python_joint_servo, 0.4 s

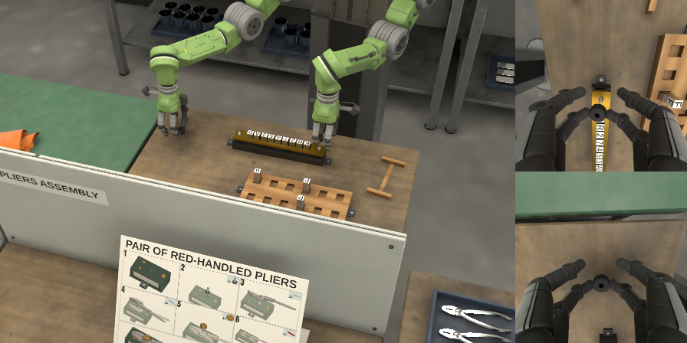R joints 18 -6 61 45 138 122 -71, 506 -338 35, 0 0 -100, -98 -18 0, 44, tips 18 -30 146, 18 30 147, -18 18 147, -18 -19 147. L joints -13 -36 77 70 123 144 -34, 410 124 94, 0 0 -100, 98 18 0, 44, tips 19 30 147, 18 -30 146, -18 -25 148, -18 14 145. Torso joints 746. Base. Camera 1672 606 1330, -61 -34 -71, -46 89 -3
right.servo_j([0.317, -0.113, 1.057, 0.784, 2.403, 2.137, -1.233])
right.gripper.move(0.044)
right.move_thumb(0.018, -0.030, 0.146)
right.move_index(0.018, 0.030, 0.147)
right.move_middle(-0.018, 0.018, 0.147)
right.move_ring(-0.018, -0.019, 0.147)
left.servo_j([-0.220, -0.633, 1.346, 1.218, 2.152, 2.505, -0.591])
left.gripper.move(0.044)
left.move_thumb(0.019, 0.030, 0.147)
left.move_index(0.018, -0.030, 0.146)
left.move_middle(-0.018, -0.025, 0.148)
left.move_ring(-0.018, 0.014, 0.145)
torso.move(0.746)
base.move(0.000, 0.000, 0.000)

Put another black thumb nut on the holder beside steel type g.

right.servo_j([0.172, -0.298, 1.251, 0.890, 2.279, 2.332, -1.212])
right.move_index(0.018, 0.029, 0.147)
right.move_middle(-0.018, 0.002, 0.141)
right.move_ring(-0.018, -0.002, 0.141)
left.gripper.move(0.045)
left.move_middle(-0.018, -0.018, 0.147)
left.move_ring(-0.018, 0.008, 0.142)
